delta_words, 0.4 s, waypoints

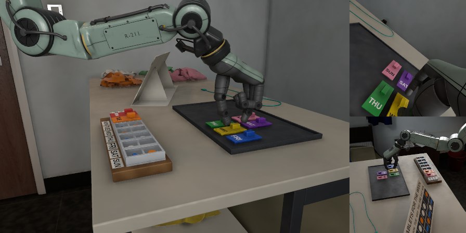R 146 187 601, 0 100 0, 94 0 34, 16, tips 19 32 148, 20 81 150, 8 52 89, -14 48 79. Base. Camera 230, -1 29 96, 100 3 0

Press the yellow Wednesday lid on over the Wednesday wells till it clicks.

R down 11 close 1t500500500i500499500m500499500r500500500 B500500500
